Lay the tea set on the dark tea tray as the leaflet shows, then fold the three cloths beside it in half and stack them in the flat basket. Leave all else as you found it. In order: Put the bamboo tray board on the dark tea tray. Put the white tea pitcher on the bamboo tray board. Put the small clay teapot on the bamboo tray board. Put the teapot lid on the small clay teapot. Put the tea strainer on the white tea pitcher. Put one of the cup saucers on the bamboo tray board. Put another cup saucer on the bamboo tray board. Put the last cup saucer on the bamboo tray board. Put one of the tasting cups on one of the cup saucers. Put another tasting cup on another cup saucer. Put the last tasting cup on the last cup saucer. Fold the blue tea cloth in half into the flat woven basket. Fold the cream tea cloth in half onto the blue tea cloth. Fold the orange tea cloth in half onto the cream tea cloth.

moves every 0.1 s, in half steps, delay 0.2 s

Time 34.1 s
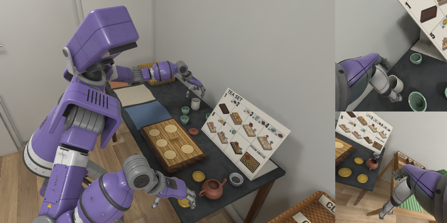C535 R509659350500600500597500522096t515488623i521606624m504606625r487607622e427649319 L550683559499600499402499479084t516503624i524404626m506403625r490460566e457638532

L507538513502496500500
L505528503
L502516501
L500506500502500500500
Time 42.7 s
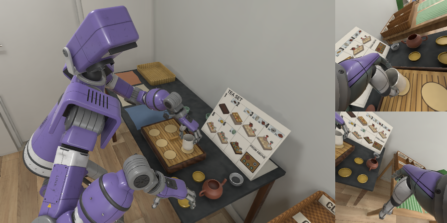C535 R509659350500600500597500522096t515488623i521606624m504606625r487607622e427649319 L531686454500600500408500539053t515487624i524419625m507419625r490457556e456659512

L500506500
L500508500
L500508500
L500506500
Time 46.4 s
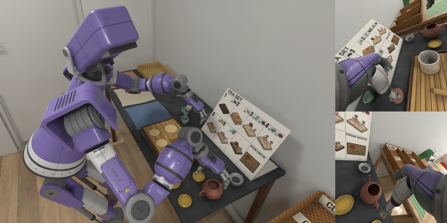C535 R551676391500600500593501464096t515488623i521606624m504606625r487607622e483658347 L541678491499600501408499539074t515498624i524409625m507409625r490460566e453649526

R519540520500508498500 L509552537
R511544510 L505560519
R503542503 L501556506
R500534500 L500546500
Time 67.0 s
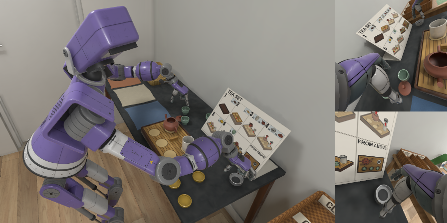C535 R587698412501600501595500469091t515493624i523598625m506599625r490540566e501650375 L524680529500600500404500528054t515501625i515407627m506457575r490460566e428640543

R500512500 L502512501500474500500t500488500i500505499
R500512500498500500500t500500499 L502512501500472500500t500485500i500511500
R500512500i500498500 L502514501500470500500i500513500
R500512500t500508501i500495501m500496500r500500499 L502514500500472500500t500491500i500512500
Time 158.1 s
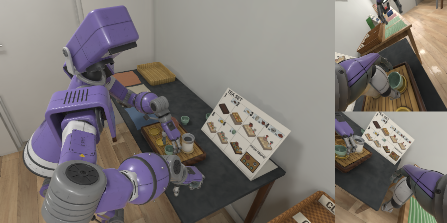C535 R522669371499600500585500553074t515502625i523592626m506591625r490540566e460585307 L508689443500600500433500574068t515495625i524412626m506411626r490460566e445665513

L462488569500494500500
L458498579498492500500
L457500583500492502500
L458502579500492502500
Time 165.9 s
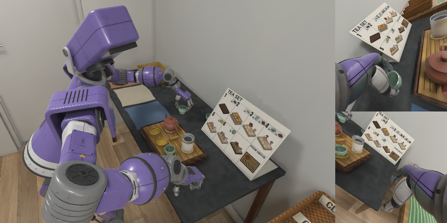C535 R522669371499600500585500553074t515502625i523592626m506591625r490540566e460585307 L526686526501600500406501533045t516486624i524426625m506426625r490458556e432645539

L432502540500510502500
L427502520500512500500
L423500497500512500500
L425498480500512500500
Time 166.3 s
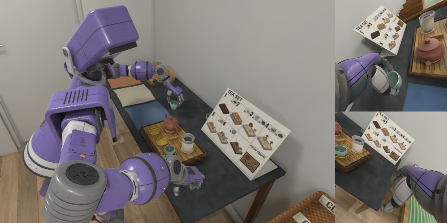C535 R522669371499600500585500553074t515502625i523592626m506591625r490540566e460585307 L512685536501600500408501540045t516486624i524426625m506426625r490458556e419638544

L426500469500512502500e443422518
L434500465499512502500e456422515
L442500465498512500500e459458502
L447502468498510500500e453506487
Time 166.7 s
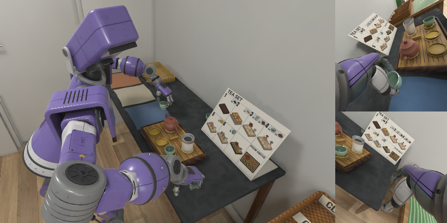C535 R522669371499600500585500553074t515502625i523592626m506591625r490540566e460585307 L496685532501600500412500548045t516486624i524426625m506426625r490458556e405624549

L442502467499510502500
L436502460500512502500
L442500449500512500500
L453500435500514500500
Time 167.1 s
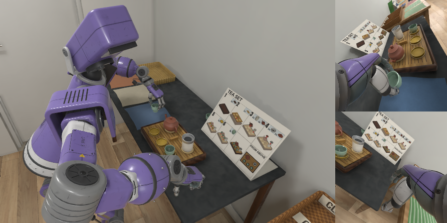C535 R522669371499600500585500553074t515502625i523592626m506591625r490540566e460585307 L482685523501600500417501556045t516486624i524426625m506426625r490458556e391624545

L476500428499514502500
L498502424499512502500
L513500427500508500500
L523498435500506500500
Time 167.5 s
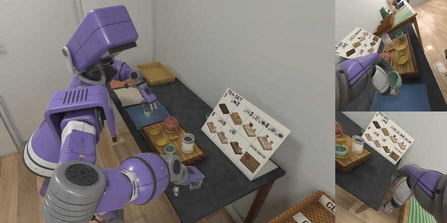C535 R522669371499600500585500553074t515502625i523592626m506591625r490540566e460585307 L476685508500600499423500564045t516486624i524426625m506426625r490458556e388626543

L527500442498506500500
L528500446498506500500
L530500445
L534500438500506498500
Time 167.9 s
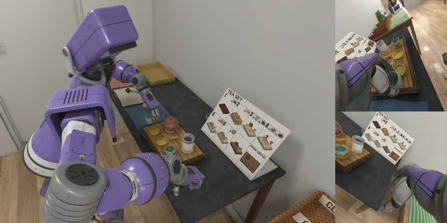C535 R522669371499600500585501553074t515502625i523592626m506591625r490540566e460585307 L480685496500600500426500567045t516486624i524426625m506426625r490458556e398622548

L537500433500508500500
L540498428500508500500
L539498426500506500500
L536498429500506498500
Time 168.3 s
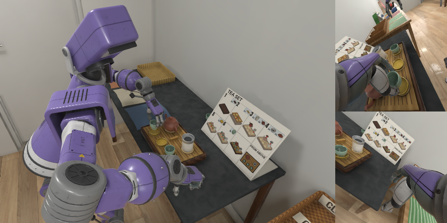C535 R522669371499600500585501553074t515502625i523592626m506591625r490540566e460585307 L488685480500600500429500571045t516486624i524426625m506426625r490458556e412645540

L535498434500506498500
L530506445500506500500
L521518462
L511524479
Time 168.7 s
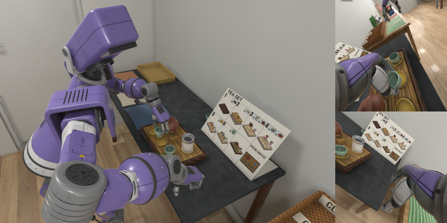C535 R522669371499600500585501553074t515502625i523592626m506591625r490540566e460585307 L495685468500600500432500573045t516486624i524426625m506426625r490458556e423655532

L502522493
L500514500
L500506500
hold
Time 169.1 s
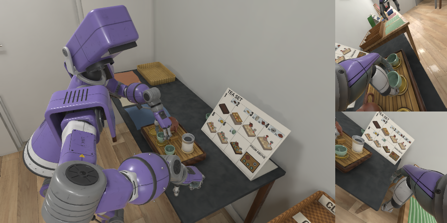C535 R522669371499600500585500553074t515502625i523592626m506591625r490540566e460585307 L497690464500600500433500574045t516486624i524426625m506426625r490458556e426659527

hold
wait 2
L500504500
L500508500
L500508500
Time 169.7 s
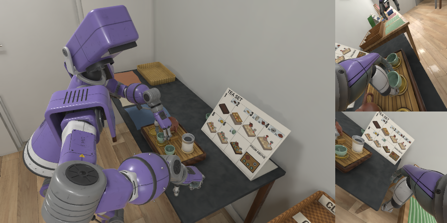C535 R522669371499600500585500553074t515502625i523592626m506591625r490540566e460585307 L497690464500600500433500574045t516486624i524426625m506426625r490458556e426659527

L500508500
L502508500
L502508500
L500508500500500498500
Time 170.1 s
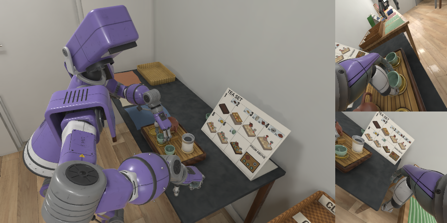C535 R522669371499600500585500553074t515502625i523592626m506591625r490540566e460585307 L497692464500600500433500574045t516486624i524426625m506426625r490458556e425659527

L500500500500500500500
hold
hold
hold
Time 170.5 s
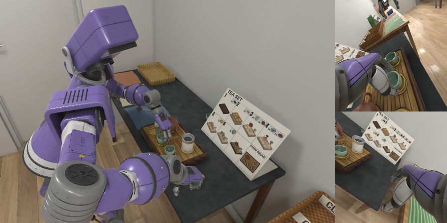C535 R522669371499600500585500553074t515502625i523592626m506591625r490540566e460585307 L497693463500600500433500574045t516486624i524426625m506426625r490458556e425660527

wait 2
Lt499488499r500499500
Lt500494500i500502500m500503499
L498500500t500501500i500499500m500499500r500501500
Lr500501500
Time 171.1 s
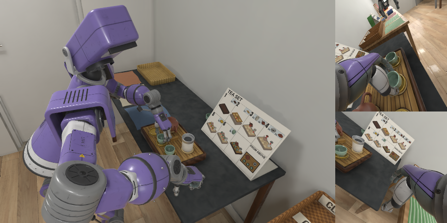C535 R522669371499600500585500553074t515502625i523592626m506591625r490540566e460585307 L497693463500600500433500574045t515486624i524426625m506426625r490457556e425660527

Lt500501500i500498500m500498500
Lt500502500i500498500m500498500
Lt500503500i500497500m500497500
Lt500508500i500490500m500489500r500501504
Li500489500m500488500r500501505
Lt500504500m500491500r500502506
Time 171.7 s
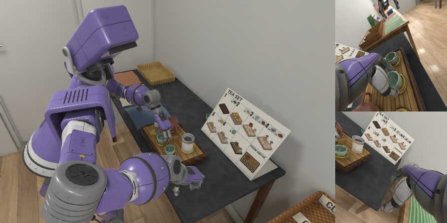C535 R522669371499600500585500553074t515502625i523592626m506591625r490540566e460585307 L497693464500600500433500574052t515489624i524422625m506422625r490458556e425659527

Lr500501506
Lr500500505
hold
hold
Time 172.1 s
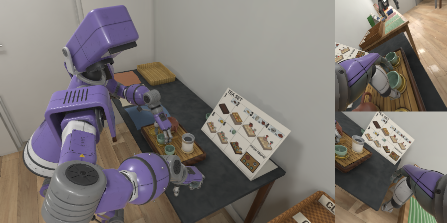C535 R522669371499600500585500553074t515502625i523592626m506591625r490540566e460585307 L497693464500600500433500574068t515495624i524412625m506412625r490460563e425659527

Lr500500501
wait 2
L500490500
L500476500
L496464509
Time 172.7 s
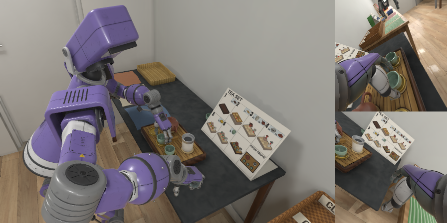C535 R522669371499600500585500553074t515502625i523592626m506591625r490540566e460585307 L497693464500600500433500574068t515495624i524412625m506412625r490460566e425659527

L488458526502498500500
L475464548500494500500
L463484567500492500500
L460498578500492500500
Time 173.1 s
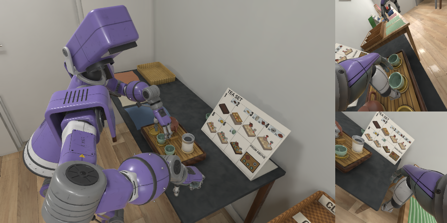C535 R522669371499600500585500553074t515502625i523592626m506591625r490540566e460585307 L495684467500600500432500573068t515495624i524412625m506412625r490460566e423654532

L458502581500492500500
L458500581500490500500
L459500582500490500500
L464500571500492500500
